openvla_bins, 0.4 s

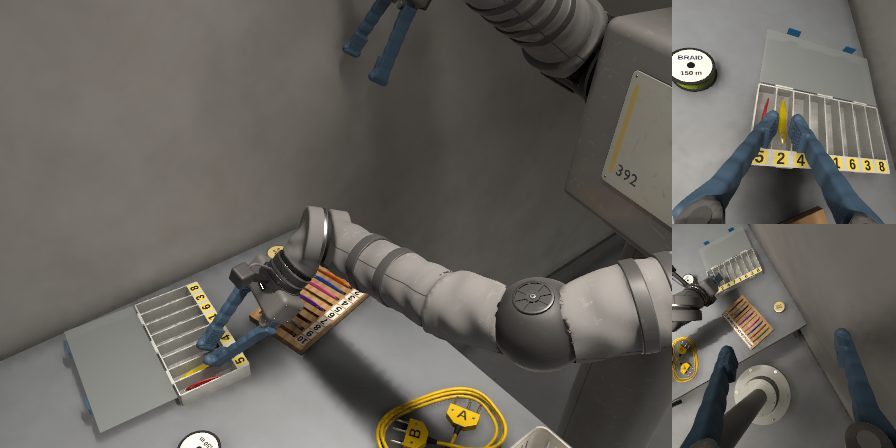R 49 -269 1019, -47 80 38, -28 -54 79, 124. L -188 192 930, -68 69 24, -47 -66 58, 14. Camera 766, 0 -79 -61

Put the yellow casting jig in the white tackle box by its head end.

128 128 128 128 128 128 255 133 98 108 128 128 128 111
